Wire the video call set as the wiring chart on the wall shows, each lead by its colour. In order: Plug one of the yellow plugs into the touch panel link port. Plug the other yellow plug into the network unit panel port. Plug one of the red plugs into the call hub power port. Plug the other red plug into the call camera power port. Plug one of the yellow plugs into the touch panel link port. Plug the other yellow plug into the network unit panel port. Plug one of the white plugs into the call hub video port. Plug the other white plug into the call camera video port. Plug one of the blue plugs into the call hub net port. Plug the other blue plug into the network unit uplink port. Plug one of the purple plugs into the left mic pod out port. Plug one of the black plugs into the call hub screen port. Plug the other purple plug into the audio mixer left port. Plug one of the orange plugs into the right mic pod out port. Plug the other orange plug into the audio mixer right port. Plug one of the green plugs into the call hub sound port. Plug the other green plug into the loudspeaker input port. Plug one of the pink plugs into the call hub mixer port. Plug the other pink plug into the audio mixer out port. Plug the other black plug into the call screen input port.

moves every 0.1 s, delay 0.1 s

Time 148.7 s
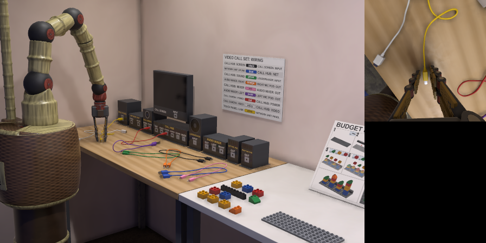C511 R387646861500600497597500523027e365485817

hold
hold
hold
hold
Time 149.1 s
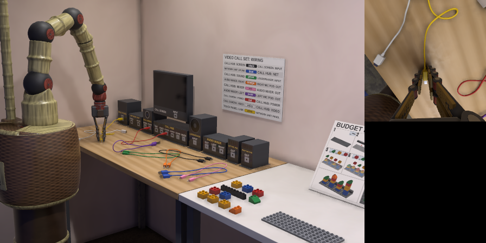C511 R386646861500600497597500524013e365485817

hold
R500496498
R500484499
R502470500501499500500
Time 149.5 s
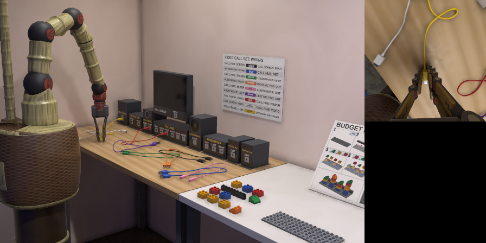C511 R387645861500600497597500524013e365484816

R509461504500495500500
R519460509499489500500
R531464517499484500500
R539469522500480500500
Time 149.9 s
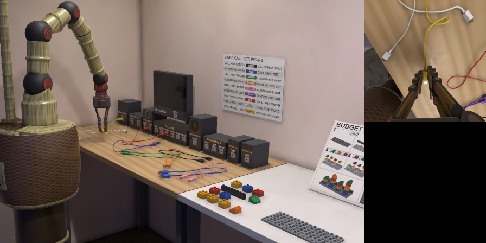C511 R390631863501600498595500532013e363477810

R541472522500478500500
R542475521500478499500
R544483520500479498500
R546492518501481498500
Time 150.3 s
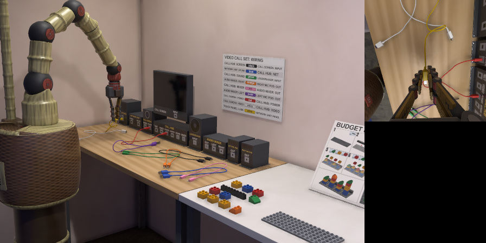C511 R408619874501600498580501560013e369476811

R547502516502483498500
R547510514502484498500
R545514512502485498500
R542517511503487497500
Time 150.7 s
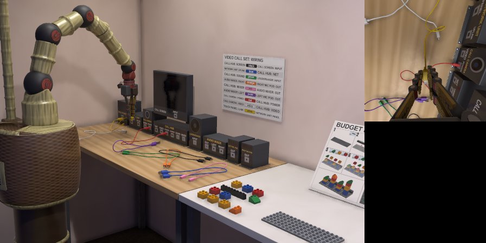C511 R428620882502600500561499579013e380483816

R533519508503490497500
R523521505502493498500
R513520502
R505518500501499499500
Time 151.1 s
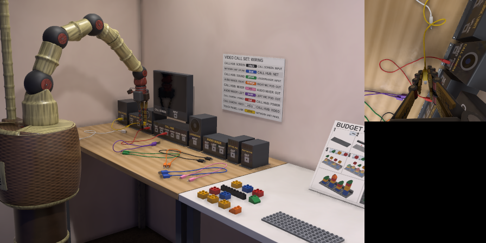C511 R443628887504600503547496588013e389492821

R500516499
R499513499
R499513499
R500512499
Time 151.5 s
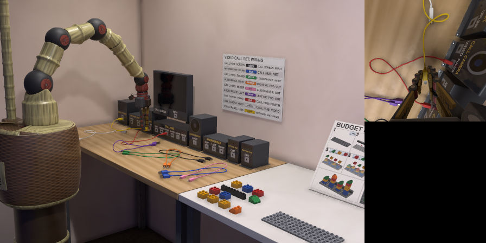C511 R445636887504600504546495588013e391497823

R500506499
hold
R499498498
hold
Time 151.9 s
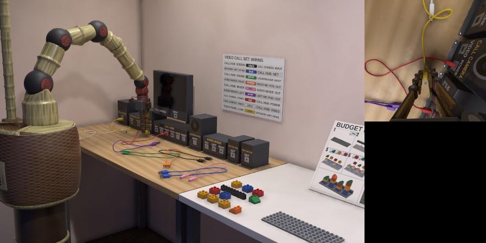C511 R445640887504600504547495588013e392499824

R500499498500500500517
hold
hold
hold
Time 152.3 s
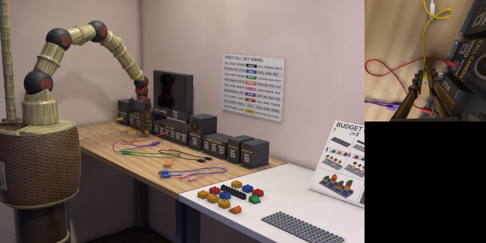C511 R445640887504600504547495588013e392499824

hold
R499498499
hold
hold
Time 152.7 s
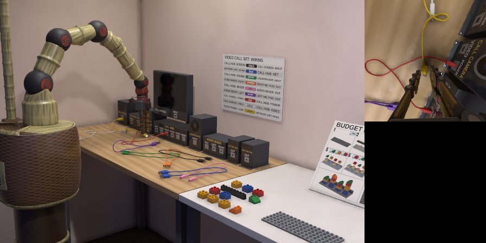C511 R445640887504600504547495588030e392499824

R500496498
R500484499
R500471499500500500504
R500468499
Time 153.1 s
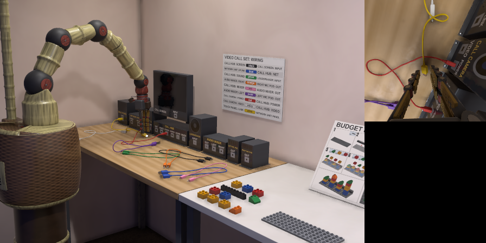C511 R444638887504600504547495588030e392498824

R500474499
R500485499
hold
hold
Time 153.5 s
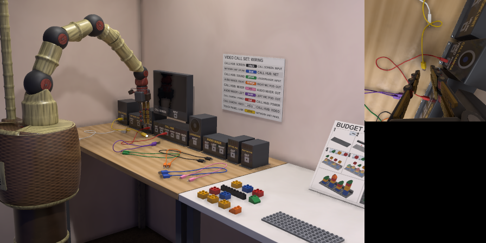C511 R445627887505600504547494588033e389492821

hold
hold
hold
R498500493508501499500
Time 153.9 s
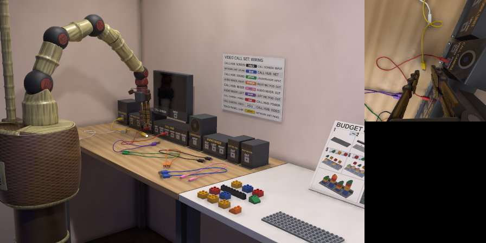C511 R445628887504600504547495588034e389492821

R497501488515502498500
R496500484518503497500
R496501484519503497500
R496503484519503497500
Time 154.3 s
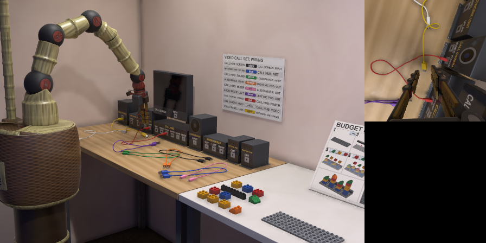C511 R443629883508597524549475584034e387487813

R497504485519503497500
R497504486518503498500
R498506491514503498500
R499510500509502498500
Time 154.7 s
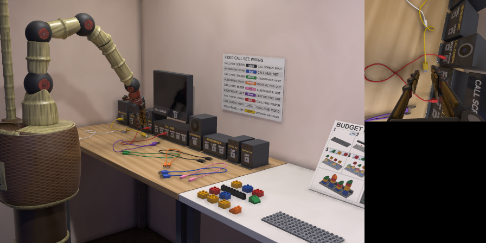C511 R441631877512587549551453571034e382491799

R499511505505500499500
R499506504
R500500501
hold
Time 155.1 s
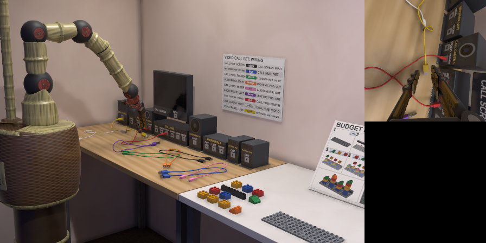C511 R441635879514583554551448568034e379499795

hold
hold
hold
R498506504504502499500
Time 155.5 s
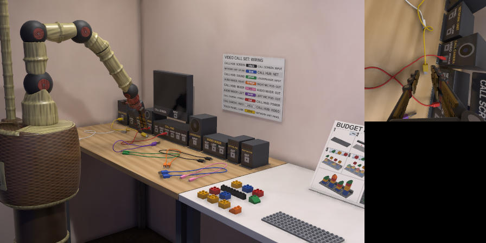C511 R441635879514583554551447568034e379499795

R496512508508503497497
R495515509508503496500
R498513510506502497500e496525502
R500511510504501498500e505514509
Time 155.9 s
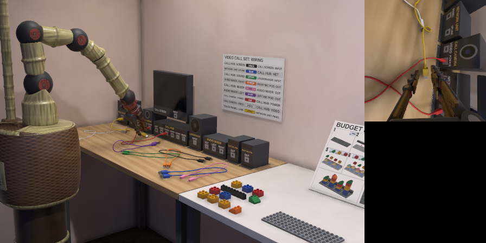C511 R440640883519577561551440561032e375509793

R501509508502501499500
R500504504
hold
R499498498500500500469
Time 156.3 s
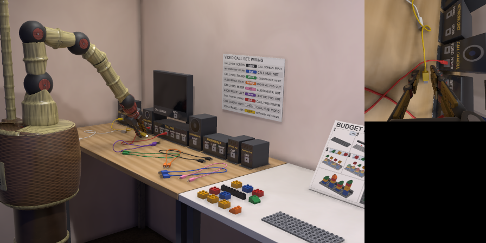C511 R440644886520576562551438559031e376513795

hold
R500499499
hold
hold
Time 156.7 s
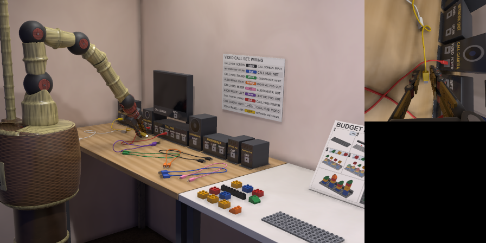C511 R440644886520576562551438559023e376513795

hold
hold
hold
hold
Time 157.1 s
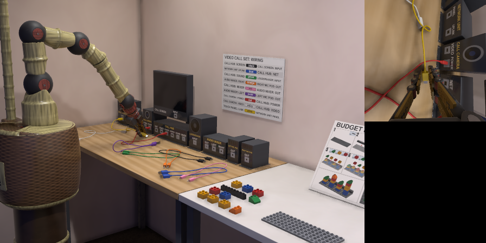C511 R440644886520576562551438559018e376513795

hold
R499493499
R500484499
R501481499
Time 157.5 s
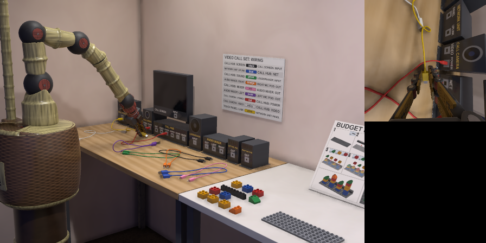C511 R440643886520576562551438559018e376512795

hold
hold
R500499499
hold
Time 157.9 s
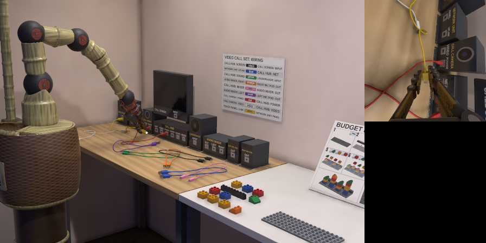C511 R440639886520576562551438559018e375509795

hold
R495493501493496500500
R492488504486492500500
R492487506484492499500
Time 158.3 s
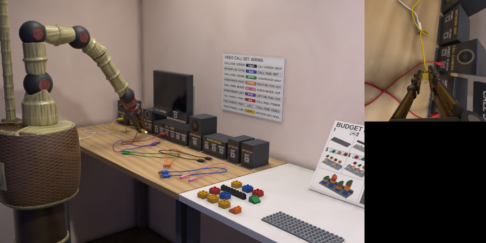C511 R439637887518580558549442565018e376506796

R492490505485492499500
R492490504487493499500
R492490503487493500500
R491490503487493499500e508482527
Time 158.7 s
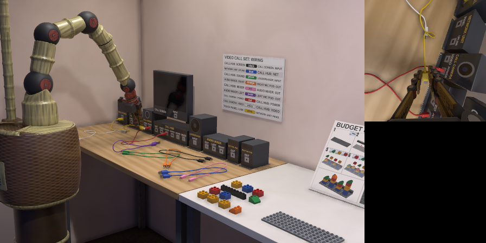C511 R436633889514590541540457581018e384489811

R490490504487492498500
R489489505486491497500
R489490505486491497500
R490490506486492498500
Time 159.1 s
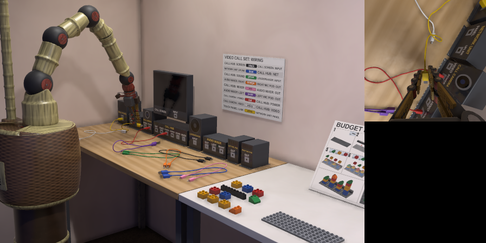C511 R431630891513596524528473592018e384481820

R482487513485487496500
R470482524482478494500
R459482533485473493500
R455484540492472495500
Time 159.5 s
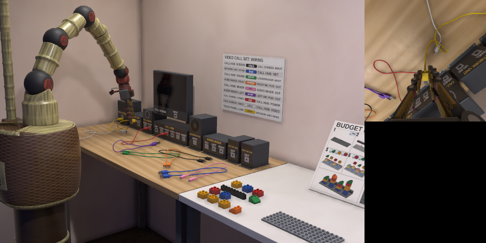C511 R421624899517598505502495600017e376482828

R455491542497471498500
R460496545499471500500
R467507547500472501500
R476517548501474501500
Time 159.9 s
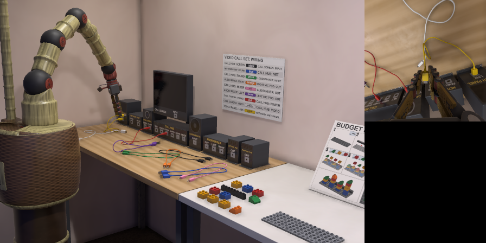C511 R403622918519598507459502591017e365484836

R491527541502480501500
R508532530502489501500
R517528520502496501500
R519518514
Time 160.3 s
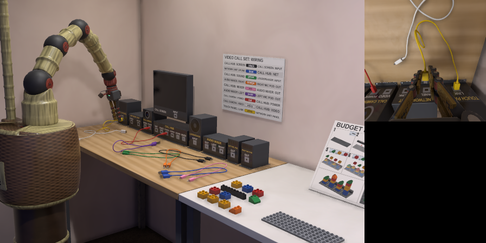C511 R401634935515598510438501579017e365498848

R517507510
R513501508
R509498505
R505499501
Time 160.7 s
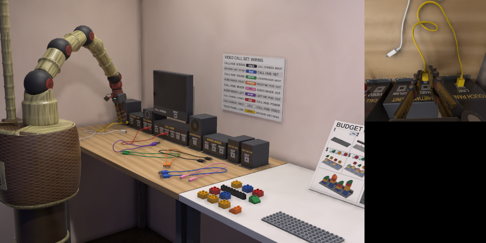C511 R407638940515598512438500579017e370506851

R502498500
hold
hold
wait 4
R505499501500499499500
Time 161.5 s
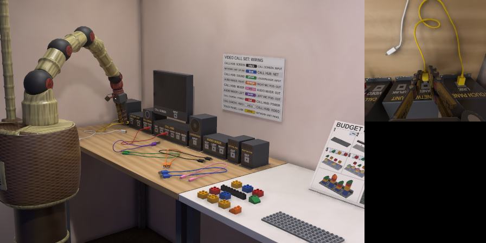C511 R408638940515598512438500579017e370507852

R510500505499498499500
R511500506
R509498505500499499500
hold
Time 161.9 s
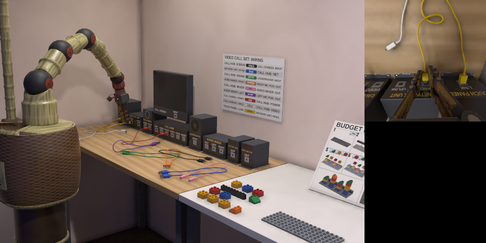C511 R411639942515598510437501578017e372510853

hold
hold
hold
R503499501
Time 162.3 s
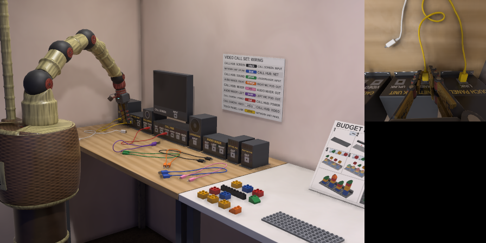C511 R412639943516598511436501577017e372510853

R506499503
R508499504
R509499505
hold
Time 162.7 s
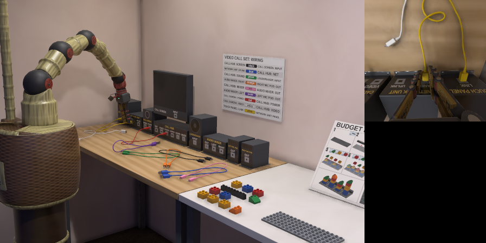C511 R413638944515598510436502577017e373512854

hold
R502499500
R499499498
R498499497
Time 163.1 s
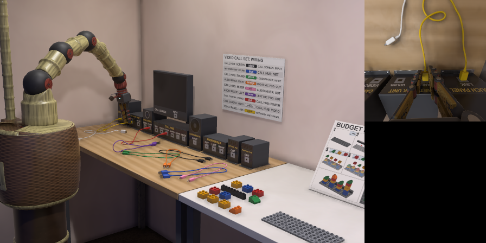C511 R413638944515598511436502577017e373512854

hold
hold
R500498498
R500498498500501500514
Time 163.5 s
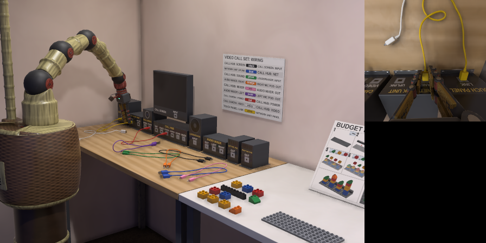C511 R413639944516598511436501577017e373511854

hold
hold
hold
hold
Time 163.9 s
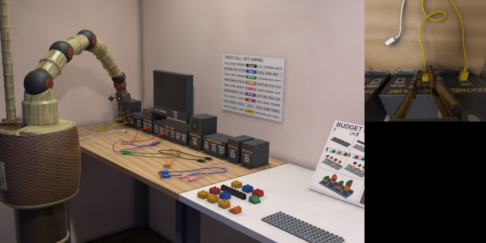C511 R413639944516598511437501578021e373511854

hold
R499495499
R496483496
R492469492500498500500
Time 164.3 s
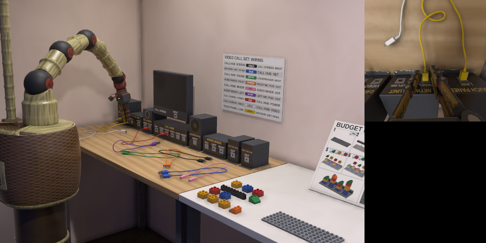C511 R413638944516598511437501578032e372511854

R488457487500491500500
R485455482500484500500
R483461477500476500500
R481473473499468500500
